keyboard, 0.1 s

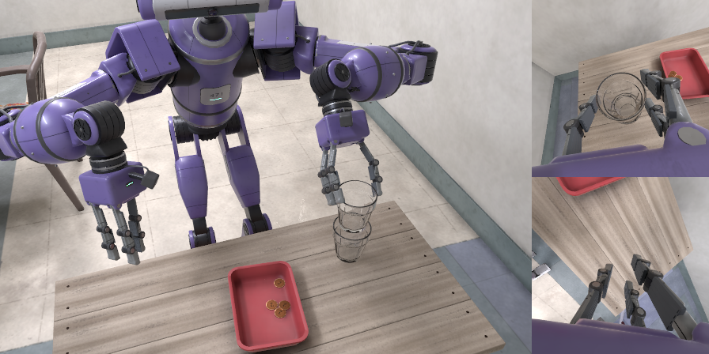R -274 684 615, 11 94 -33, -49 -24 -84, 30. L 178 650 728, 19 69 -70, -96 0 -26, 80. Camera 833, -1 64 77, 100 1 0

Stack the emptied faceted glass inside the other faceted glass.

L> f12 x19
